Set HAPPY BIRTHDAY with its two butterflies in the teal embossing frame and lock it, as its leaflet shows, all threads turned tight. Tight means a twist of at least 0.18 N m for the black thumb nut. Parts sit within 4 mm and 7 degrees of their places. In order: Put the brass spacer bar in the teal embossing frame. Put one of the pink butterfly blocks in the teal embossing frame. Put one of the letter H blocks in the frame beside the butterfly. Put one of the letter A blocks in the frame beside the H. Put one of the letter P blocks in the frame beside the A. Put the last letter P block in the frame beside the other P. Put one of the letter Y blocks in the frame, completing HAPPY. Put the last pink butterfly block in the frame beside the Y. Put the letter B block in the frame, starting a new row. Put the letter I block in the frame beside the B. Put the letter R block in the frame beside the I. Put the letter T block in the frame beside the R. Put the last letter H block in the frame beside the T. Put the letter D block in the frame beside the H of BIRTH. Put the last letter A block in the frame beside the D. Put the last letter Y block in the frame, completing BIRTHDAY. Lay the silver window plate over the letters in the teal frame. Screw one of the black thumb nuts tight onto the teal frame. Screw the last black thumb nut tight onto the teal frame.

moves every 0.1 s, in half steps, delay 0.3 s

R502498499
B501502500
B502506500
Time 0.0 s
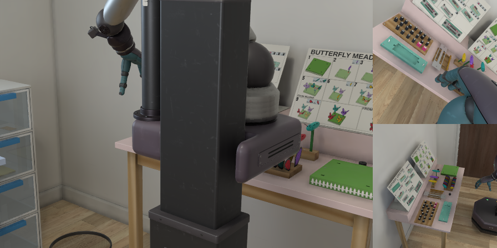C516 R460574615500600500561500579096t515488623i521606624m504606625r487607622l472604602e485470531

B504513500
B506521500
B508528501
B510534501
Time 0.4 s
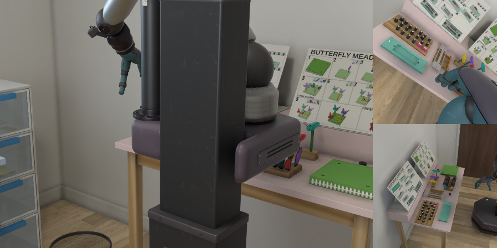C516 R459573616500600500561500579096t515488623i521606624m504606625r487607622l472604602e484470532

B511539501
B513545500
B515550501
B516554501
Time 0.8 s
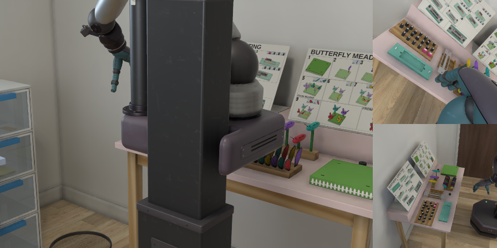C516 R451574626500600500561500579096t515488623i521606624m504606625r487607622l472604602e478470541

R502500499 B517558501
B518561501
B519564501
B519566501
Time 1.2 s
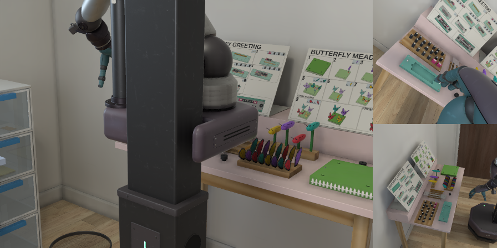C516 R440574641500600500561500579096t515488623i521606624m504606625r487607622l472604602e465470558

B520568501
B520568501
B520568501
B519567501
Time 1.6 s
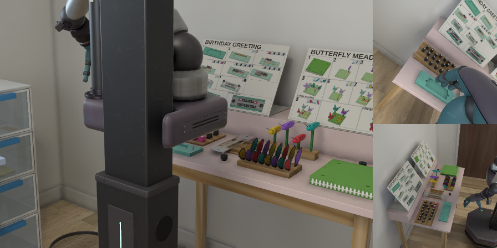C516 R421574666500600500560500580096t515488623i521606624m504606625r487607622l472604602e449470580

B519565501
B518562501
B518559501
B517556501
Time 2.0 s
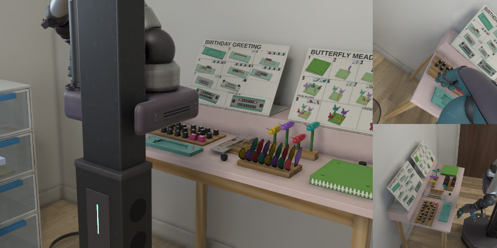C516 R403574690500600500560500580096t515488623i521606624m504606625r487607622l472604602e431470603

B515552501
B513547501
B512541501
B511536501
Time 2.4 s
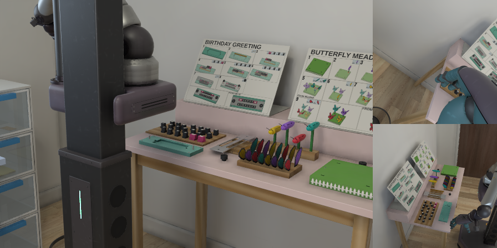C516 R388574710500600500560500580096t515488623i521606624m504606625r487607622l472604602e416470624

B509530500
B507523500
B505516500
B503509500
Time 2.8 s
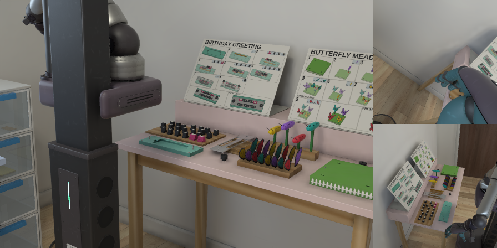C516 R378574722500600500560500580096t515488623i521606624m504606625r487607622l472604602e405470639

hold
hold
hold
hold
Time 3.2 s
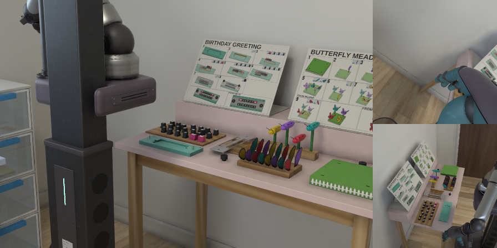C516 R373574729500600500560500580096t515488623i521606624m504606625r487607622l472604602e400470645

hold
E496501
E482503
E467505
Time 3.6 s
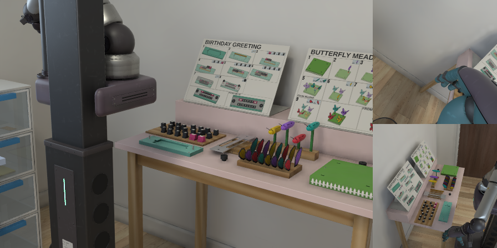C516 R373574729500600500560500580096t515488623i521606624m504606625r487607622l472604602e400470645

E463505
hold
hold
hold
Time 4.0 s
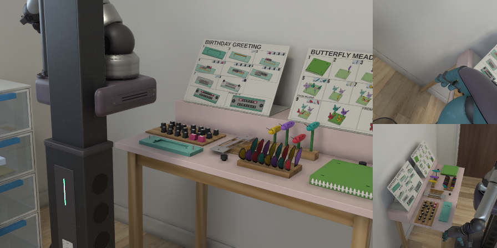C516 R373574729500600500560500580096t515488623i521606624m504606625r487607622l472604602e400470645

hold
hold
hold
hold
hold
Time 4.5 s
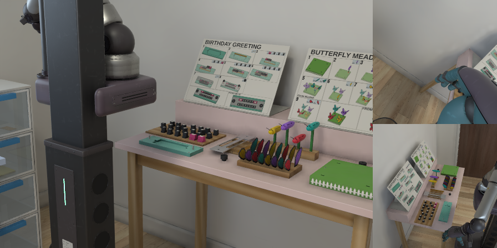C516 R373574729500600500560500580096t515488623i521606624m504606625r487607622l472604602e400470645

R503502498498500501500
R509506498496498501500
R515512496492498503500
R522520496489496506500
R529526496483496508500
R536532495480494510500
R541536495478492511500
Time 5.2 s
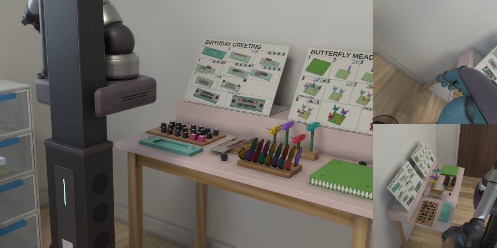C516 R374575728499600497559503581096t515488623i521606624m504606625r487607622l472604602e400470646

R545538494479490516500
R548538491479490518500e541496535
R550536490480488523500e546494535
R553534491481488524500e552494536
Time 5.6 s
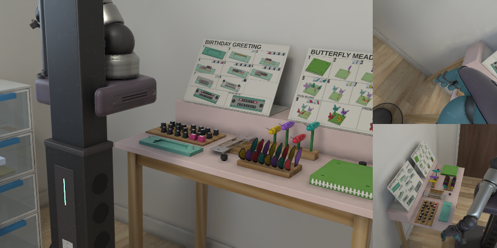C516 R379580728495599487556513582096t515488623i521606624m504606625r487607622l472604602e405469650

R554530492483488528500e560494537
R558526497490490530500e569494536
R560522500494490532500e574494532
R564516502500490530500e579492529
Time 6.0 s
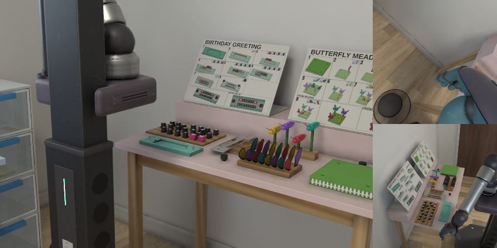C516 R388587726483595473547531583096t515488623i521606624m504606625r487607622l472604602e412468656

R569510506506492528500e582492523
R576504508512496526500e586490515
R584500509517498522500e586490508
R592496509523500518500e588490501
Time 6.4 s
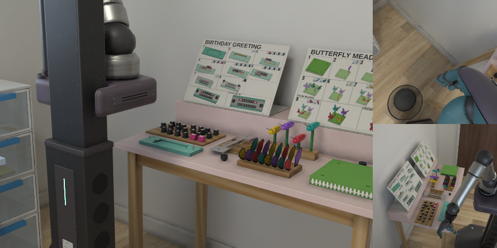C516 R397591726469590469535542584096t515488623i521606624m504606625r487607622l472604602e424467661

R599494509526504511500e586490495
R608492507528506504500e585492487
R614492502526510498500e581492482
R620494498526512491500
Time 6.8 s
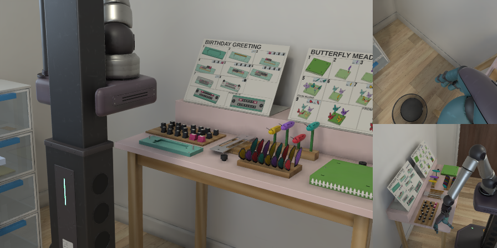C516 R410591728458588477529537588096t515488623i521606624m504606625r487607622l472604602e439465663

R624494490523514488500
R626496481521514482500e568492467
R626496471516516478500e564494462
R626498461511516474500e556494461
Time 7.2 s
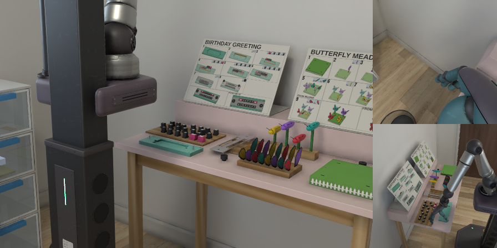C516 R429590729459591493535523591096t515488623i521606624m504606625r487607622l472604602e453464661

R620500453507516472500e549492461
R613500448503516470500e541494462
R604502442500514473500e537494463
R595502439495514474500e533494463
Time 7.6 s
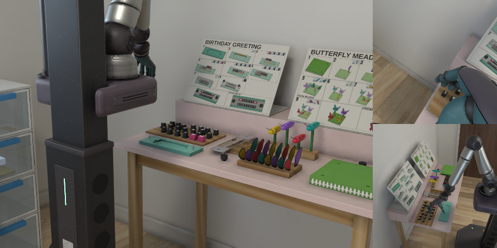C516 R451590726470595505545510589096t515488623i521606624m504606625r487607622l472604602e464462655

R585502439494512475500e527496465
R573502441492512479500e522496469
R561502445491510482500e515496474
R549502451491508484500e513496478
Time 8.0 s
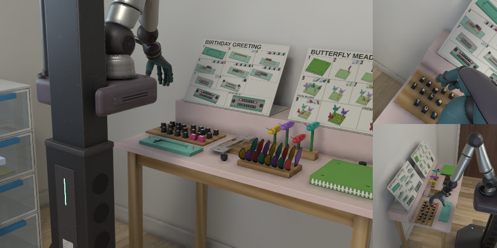C516 R467590718484598507552503585096t515488623i521606624m504606625r487607622l472604602e470461648

R539502459493506488500e510498483
R529500468496506491500e508498487
R519500478496504495500e504498492
R509500488498502497500e502500496
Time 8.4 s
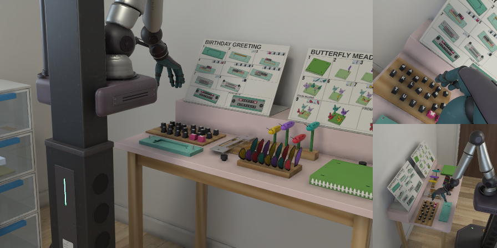C516 R478591709495600503558500582096t515488623i521606624m504606625r487607622l472604602e474461643

hold
hold
hold
hold
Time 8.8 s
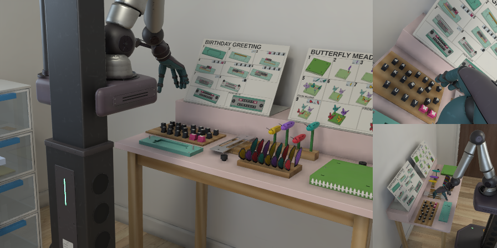C516 R483591705500600500560500580096t515488623i521606624m504606625r487607622l472604602e475460641

hold
R499498496
hold
hold
R499498496
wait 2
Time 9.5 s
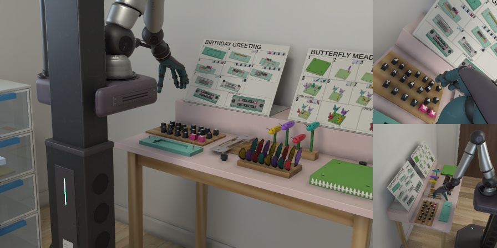C516 R483591705500600500560500580096t515488623i521606624m504606625r487607622l472604602e475460641

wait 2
Rr500499500
Ri501500500m501500500r500482501l500495503
Ri502500500r501452490l503467506
Ri502500500m502500500r502439461l507440489
Rr502458450l507444459
Rl502473455
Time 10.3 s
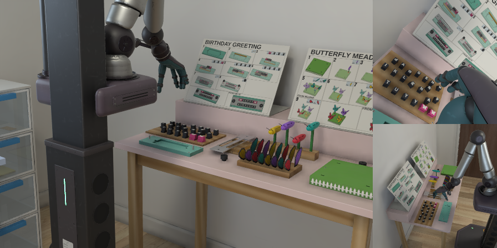C516 R482591704500600500560500580096t515488623i522605624m505606625r488594623l472600605e474460641

Rr501498482l501496474
Rl500501491
Rt500504501i500494501m500495500r500500495l501500496
R511504494500506500500t500512501i500485501m500488500
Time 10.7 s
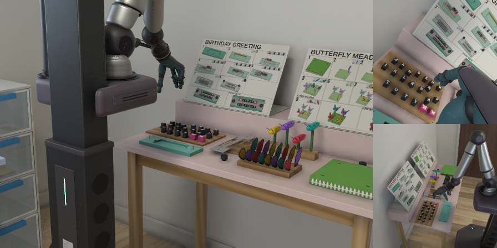C516 R482591704500600500560500580096t515488623i523606624m506606625r490540572l478538566e474460641

R523510490500514500500t500512501i501486501m500488500
R545522484502526499500t500513500i501489500m500488500
R564534479502536499500t500512500i500489500m500488500
R576542475502544499500t500513500i500489500m500488500
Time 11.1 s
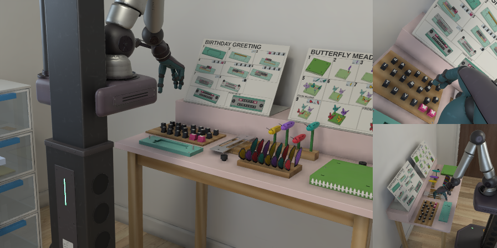C516 R483591704500600500561500579084t515496624i523594626m506598625r490540566l479539560e475460641

R581544475502548499500t500513500i500489500m500488500
R582544473502550499500t500511500i500488500m500488500
R582544473502550499500t500510500i500487500m500488500
R584544472502550499500t500509500i500494500m500488500e554544525
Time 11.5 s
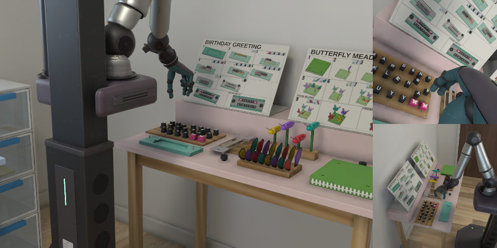C516 R494597701500600501576500565054t515512624i524580626m506583625r490540566l479539560e480464645

R582544473502550499500t500509500i500495500m500495500e554544522
R582544473502550499500t500503500m500496500
R582544473502548499500m500499500
R582544473502548499500t500505499i499496499m500495499r500500499l500500499
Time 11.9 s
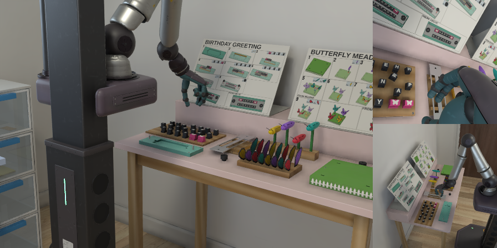C516 R506603698501600501590499544030t515523625i524568626m506569626r490540566l479539560e489471649

R582544473502548499500t500502500i500499500m500499500r500500501
R582544473502550499500r500500501
R582544473502550499500
R582544473503550500500
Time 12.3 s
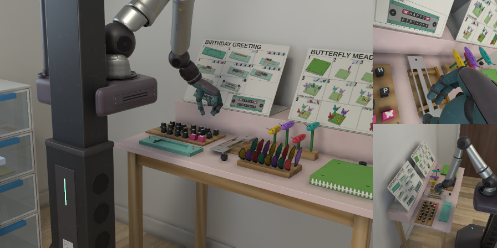C516 R520611694501600502598499517022t515527624i524564626m506565625r490540566l479539560e497478653

R584544475504548499500
R582544473504548499500e544556499
R582544473502548499500
R582544473503550500500
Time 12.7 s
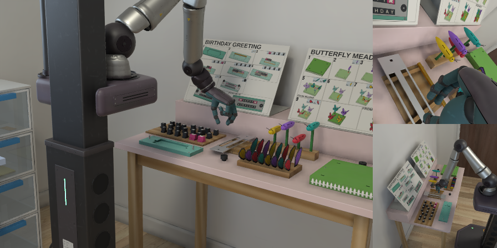C516 R534619690502600502599499488021t515529624i524564626m506565625r490540567l479539559e504486655

R579542476503548500500
R569536479503540500500
R551526485502530499500
R530514490500518500500
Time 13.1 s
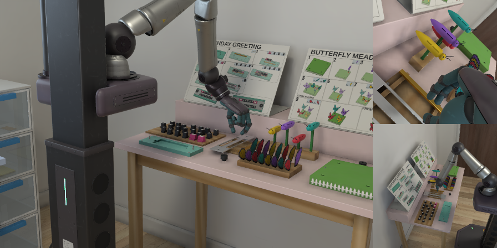C516 R550627685503600504591499458021t515529624i524564626m506565625r490540567l479539559e511495655

R512506493
hold
hold
hold
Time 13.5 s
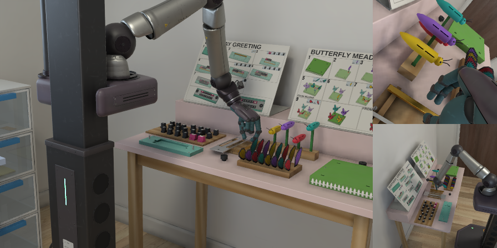C516 R558632683503600504582500443021t515529624i524564626m506565625r490540567l479539559e515503655

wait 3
R498498501
hold
hold
R500506500
R500516500498502501500
R500524500497502502500
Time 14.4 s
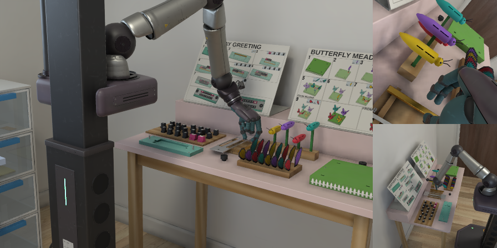C516 R558632683503600504582500443021t515529624i524564626m506565625r490540567l479539559e516503655

R500528500495504504500
R500526500
R498524501497502502500
R501518502497502502500
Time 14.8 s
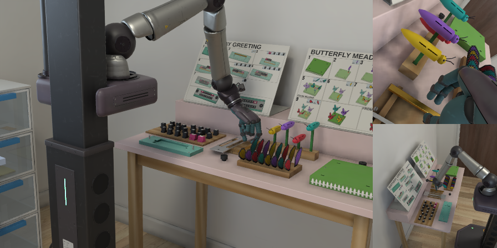C516 R558634683502600503581500442021t515529624i524564626m506565625r490540567l479539559e516505655

R500514500
hold
hold
hold
